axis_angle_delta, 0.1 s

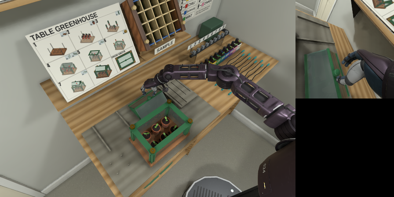R 675 -303 129, 0 -1 -100, 98 19 0, 37, tips 12 14 104, 20 64 106, 6 64 105, -9 34 55, -18 33 50. Base. Camera 470 301 926, 20 -57 -80, -94 -35 2

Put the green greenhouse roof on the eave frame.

position: 0.0 0.0 -0.4; rotation: -0.75 -0.65 -0.14 0.2; gripper: 3.7; thumb: 0.0 0.1 0.0; index: 0.0 0.0 0.0; middle: 0.0 0.0 0.0; ring: 0.0 0.0 -0.1; little: 0.0 0.0 0.0
base: 0.0 0.0 0.0
